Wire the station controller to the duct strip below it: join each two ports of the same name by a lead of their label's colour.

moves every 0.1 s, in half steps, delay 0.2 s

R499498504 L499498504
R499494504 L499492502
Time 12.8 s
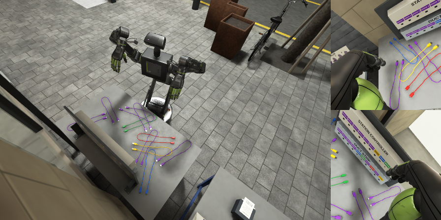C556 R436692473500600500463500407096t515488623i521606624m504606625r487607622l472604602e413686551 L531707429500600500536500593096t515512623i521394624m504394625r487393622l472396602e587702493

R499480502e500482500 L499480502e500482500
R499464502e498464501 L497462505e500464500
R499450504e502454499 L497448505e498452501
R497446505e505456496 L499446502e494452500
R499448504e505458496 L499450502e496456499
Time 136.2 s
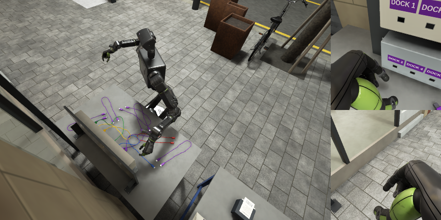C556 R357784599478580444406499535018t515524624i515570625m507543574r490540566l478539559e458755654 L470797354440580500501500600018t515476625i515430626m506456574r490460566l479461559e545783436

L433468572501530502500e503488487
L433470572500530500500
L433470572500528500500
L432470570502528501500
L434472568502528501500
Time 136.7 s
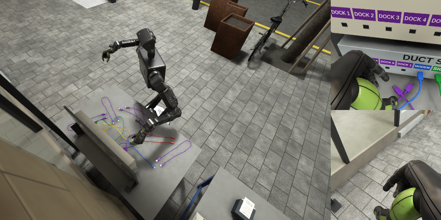C556 R357784599478580444406499535018t515524624i515570625m507543574r490540566l478539559e458755654 L453789374442580516527500596018t515476625i515430626m506456574r490460566l479461559e544781432

L440474562500524500500
L450478553500520500500
L471486531
L491496511501504502500
hold
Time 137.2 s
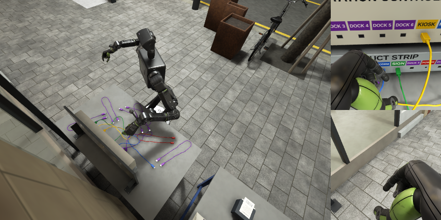C556 R357784599478580444406499535018t515524624i515570625m507543574r490540566l478539559e458755654 L440784389446580527545500590018t515476625i515430626m506456574r490460566l479461559e541779427

L501500498500500500500
B500501501
B497506507
B492515518
B486526531
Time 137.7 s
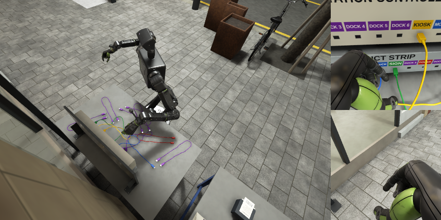C556 R356784598479580444406500535018t515524624i515570625m507543574r490540566l478539559e457755653 L440783389446580527544500590018t515476625i515430626m506456574r490460566l479461559e542779426

B480536543
B475544553
B471551561
B469555566
B467557569
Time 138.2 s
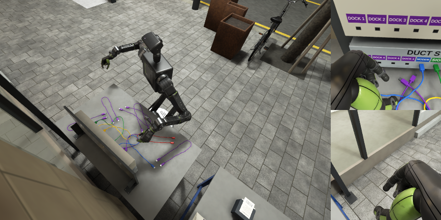C556 R364784565487580441402499521018t515524624i515570625m507543574r490540566l478539559e456755638 L477784371443580519531500595018t515476625i515430626m506456574r490460566l479461559e567779423

B467556569
B469554566
B471550561
B475544553
B480536544
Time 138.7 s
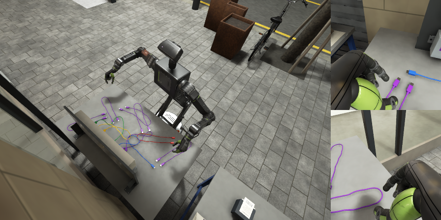C556 R391783508503580440400499494018t515524624i515570625m507543574r490540566l478539559e459755600 L551784351440580503505500600018t515476625i515430626m506456574r490460566l479461559e628779426

B486526532
B492515519
B497507508
B500508507
B501516515
